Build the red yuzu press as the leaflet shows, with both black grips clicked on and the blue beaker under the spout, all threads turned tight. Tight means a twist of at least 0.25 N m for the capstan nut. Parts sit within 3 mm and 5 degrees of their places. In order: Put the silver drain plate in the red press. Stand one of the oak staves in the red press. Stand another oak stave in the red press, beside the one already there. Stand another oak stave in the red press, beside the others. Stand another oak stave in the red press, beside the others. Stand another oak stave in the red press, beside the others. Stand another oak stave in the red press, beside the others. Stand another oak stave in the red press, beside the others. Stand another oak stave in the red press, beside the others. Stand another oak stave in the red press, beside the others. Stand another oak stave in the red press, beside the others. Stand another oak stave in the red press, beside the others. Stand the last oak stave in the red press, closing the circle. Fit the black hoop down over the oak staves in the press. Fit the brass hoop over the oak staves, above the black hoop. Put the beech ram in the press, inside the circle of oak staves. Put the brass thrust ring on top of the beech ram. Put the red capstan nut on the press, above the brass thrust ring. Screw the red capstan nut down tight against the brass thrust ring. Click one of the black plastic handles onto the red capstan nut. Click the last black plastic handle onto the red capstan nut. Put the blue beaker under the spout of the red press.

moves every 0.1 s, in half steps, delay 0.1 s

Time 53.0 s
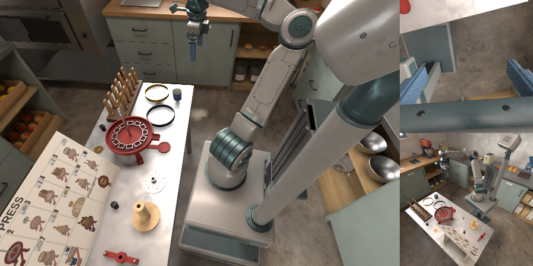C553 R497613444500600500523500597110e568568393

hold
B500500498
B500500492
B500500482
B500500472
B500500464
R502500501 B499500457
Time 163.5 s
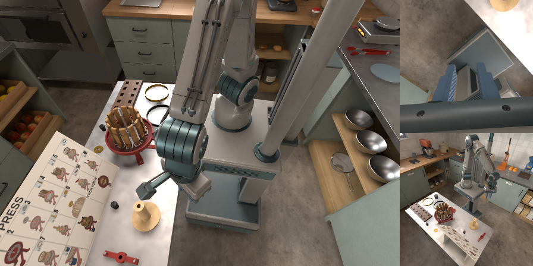C553 R494625300500600500430500571028e517521372

hold
hold
hold
R487514528500522500500
R474528561500544500500
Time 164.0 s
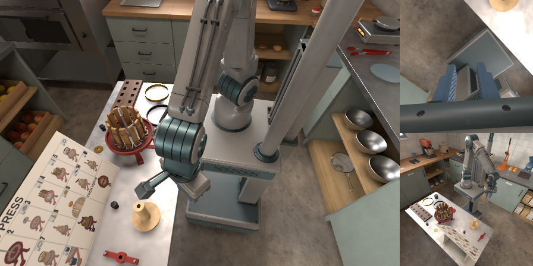C553 R493625301501600500431500573028e517521372

R465536585500558500500
R461540592500566500500
R460544594500568500500
R459544595500568500500
R459544595502570501500
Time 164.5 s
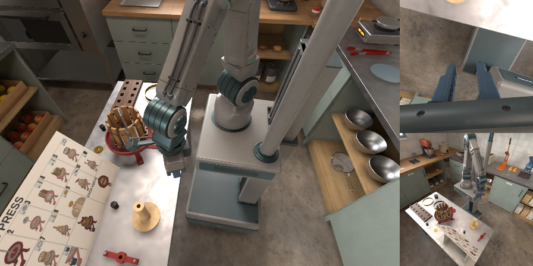C553 R483636324501600500482500598028e520519378

R459544595502570501500
R459544595500568500500
R459542595500568500500
R459542595502570501500
R459544595502570501500
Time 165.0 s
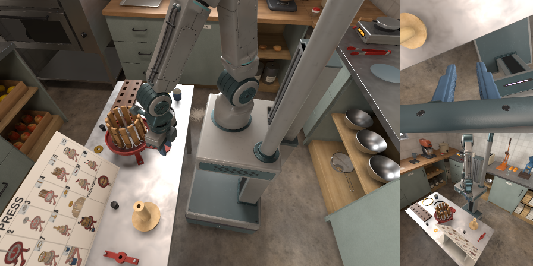C553 R471648349501600500545500589028e515520381

R463544596502568501500
R465544598500568500500
R466544599500570500500
R468544600502570501500
R474544600502570501500
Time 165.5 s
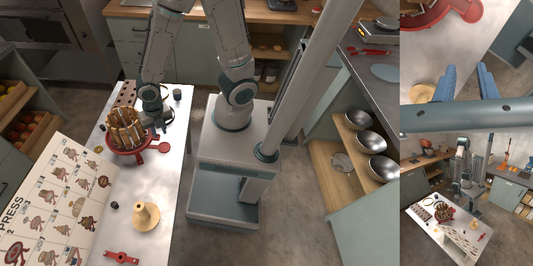C553 R461660375501600499590499544028e502523383

R478544600502570501500
R481544603502568501500
R484542603500568500500
R487542602500570500500
R487544602502568501500
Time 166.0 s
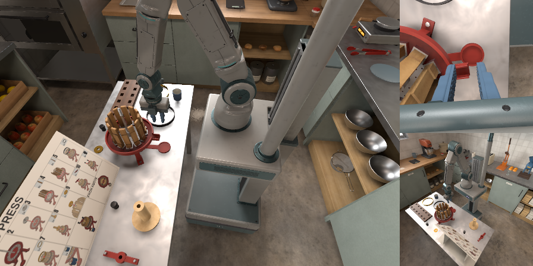C553 R455672402501600499598499480028e486530392

R488544604502568501500
R488544604500568500500
R488542604500568500500
R488544601502570501500
R488544601502570501500
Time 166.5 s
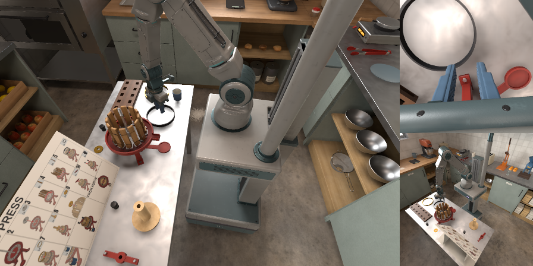C553 R451684430500600499567499425028e473541410

R489544602500568500500
R489542602500568500500
R489540599502566501500
R490532579502552501500
R494524555500536500500
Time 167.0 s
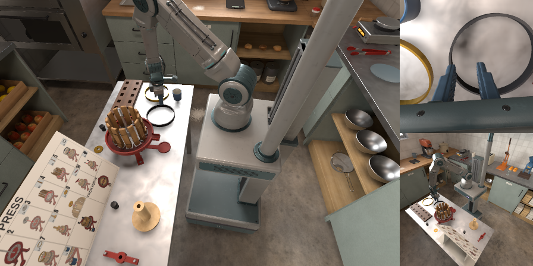C553 R448694454500600499515499401028e465555424

R497512529500518500500
R500502510502506501500
hold
R500500497
R498504499
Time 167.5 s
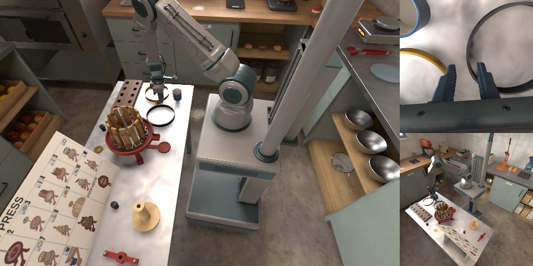C553 R447698462499600499498499400028e463560427

R498524499
R500546497
R500554497
R498546499
R500526497500500500500
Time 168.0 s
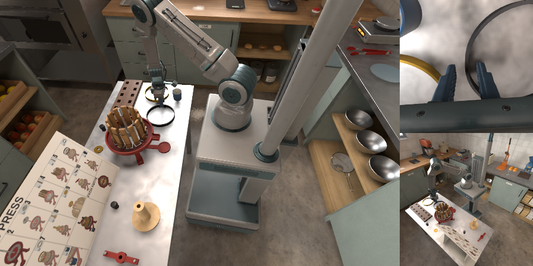C553 R447707461499600499498499400028e461565431

hold
hold
hold
R500500500500500500472
hold
hold
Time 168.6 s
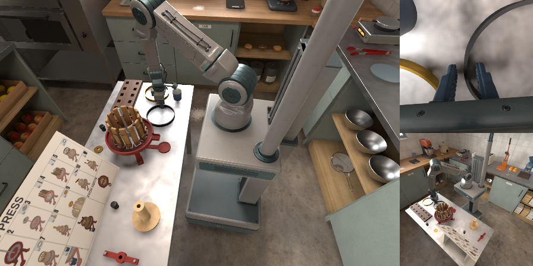C553 R447709461499600499498499400011e460568433

hold
R512494502500506500500
R530486504500516500500
R557482505500528500500
R583488505497540500500
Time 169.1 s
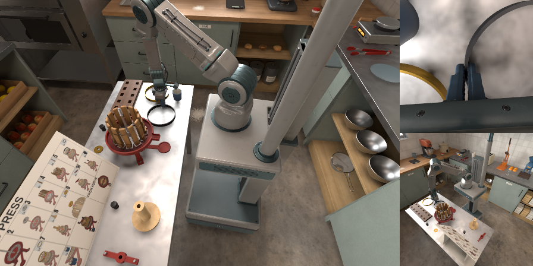C553 R449708462499600500493499400004e461566434

R603496506497548500500
R609498508497552500500
R607498507497552500500
R605498507497550500500
R587504506497542500500
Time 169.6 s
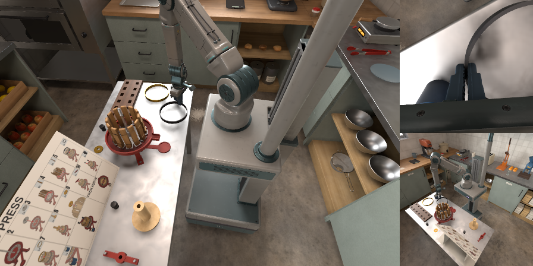C553 R472707464499600500455499410004e481561452

R559510504497528500500e590512560
R531512500499514502500e557514538
R511506499499506502500
hold
R498498499500500500500
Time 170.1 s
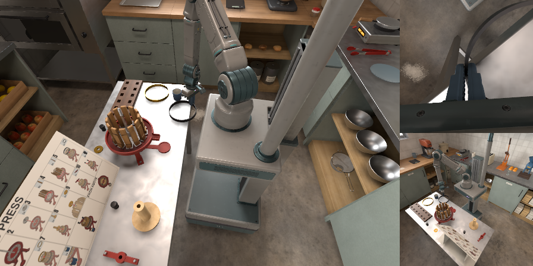C553 R489709466498600499432498426004e500562466

hold
hold
R500500500500500500518
hold
hold
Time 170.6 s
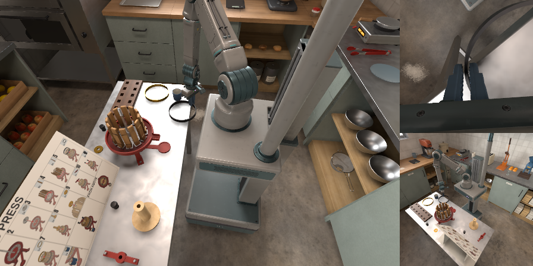C553 R489709466499600500432499426022e500562465

hold
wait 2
R503476500497500503512
R504456501495500506500
R508462499485500516500
R513486497474500523500
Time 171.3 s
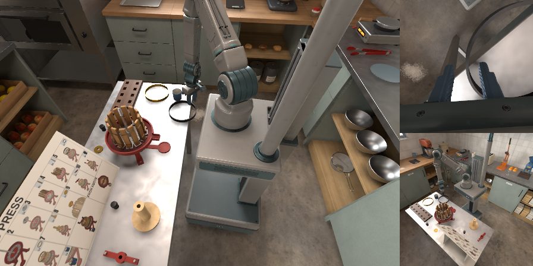C553 R489704466497600498432496426034e500558462

R517498501470500527500
R517500498469500529500
R515500497468500530500
R515502497469500529500
R513502497469500529500
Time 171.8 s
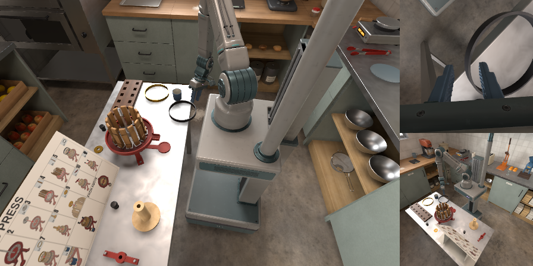C553 R493702465473592472438461432034e514560469

R512502494469500529500
R511504493469500529500
R509506492469500529500
R508506491469500529500e550570533
R508508491469500529500e550574530
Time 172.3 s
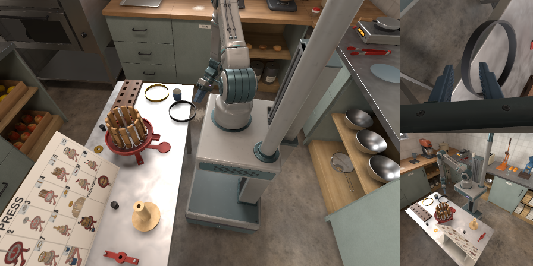C553 R496702464452571448453429448034e526574479

R507508488469500529500
R506508487469500529500
R503510487469500529500
R504510488469500529500
R506510487469500529500
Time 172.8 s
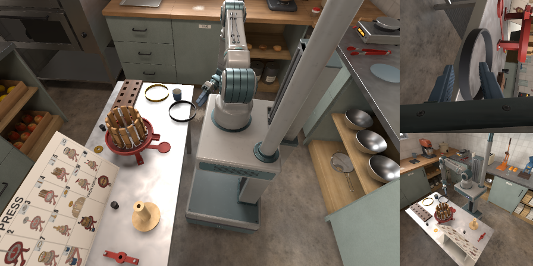C553 R498704461438538432475408472034e537595486

R506510487470500527500
R504510488471502526500
R505508491476500524500
R505504494485500516500
hold
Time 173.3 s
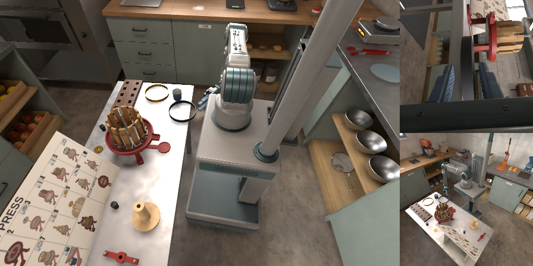C553 R500707459433503426499400498034e544619487

R498500499
hold
hold
hold
R490500490
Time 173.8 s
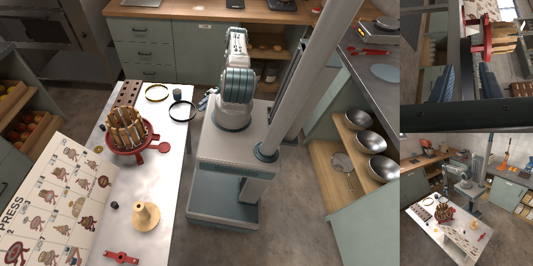C553 R500707458432499426501400500034e544621486

R481502482
R478500480
R481500482
R489500488
hold
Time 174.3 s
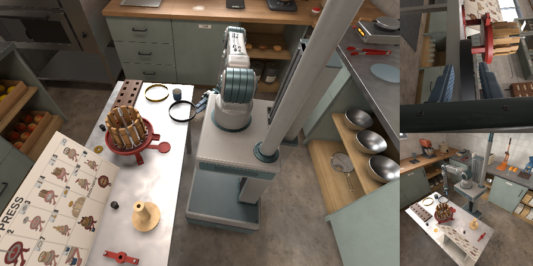C553 R496707454432499426501400500034e542621487

hold
hold
R500500500500500500466
hold
hold
hold
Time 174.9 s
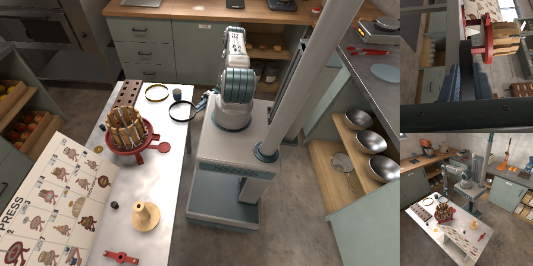C553 R496707454432499426501400500018e542621487

R500488500e507488501
R500464500e510462500
R500434500
R500412500
R495402496
